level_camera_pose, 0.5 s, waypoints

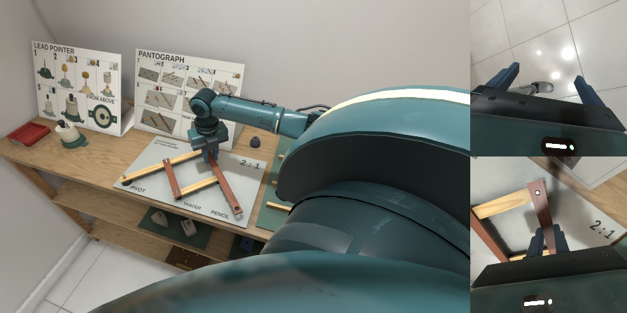R -79 531 500, 0 100 1, 91 0 41, 21. L -297 880 -157, -8 82 -56, -65 38 66, 110. Base. Head -48 46. Camera 1427, 0 72 69, 100 0 0
R480633375500600501591500541021 L426720211492582444435538566110 B500500500 E500500

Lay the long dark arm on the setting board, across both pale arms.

R480636375500600501591500541000
